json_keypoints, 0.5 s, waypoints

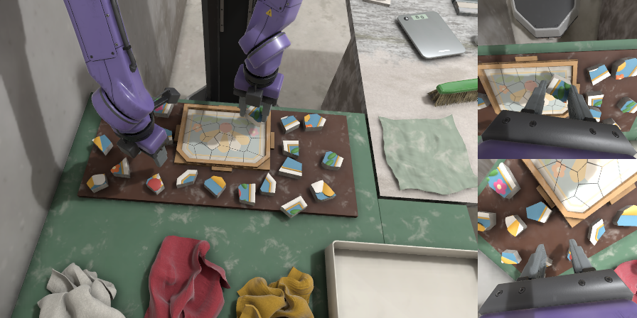R 520 -152 74, -10 0 -99, 47 88 -5, 46. L 391 71 78, 0 0 -100, 22 97 0, 43. Camera 859 32 704, -48 1 -88, -6 100 5
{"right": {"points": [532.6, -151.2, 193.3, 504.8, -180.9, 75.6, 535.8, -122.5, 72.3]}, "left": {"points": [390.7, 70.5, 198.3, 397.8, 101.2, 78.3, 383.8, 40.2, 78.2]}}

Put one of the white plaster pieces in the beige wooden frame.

{"right": {"points": [541.4, -211.4, 207.0, 518.4, -237.5, 87.5, 558.1, -184.5, 86.6]}, "left": {"points": [390.6, 70.4, 198.4, 396.6, 96.4, 78.5, 384.7, 44.7, 78.4]}}
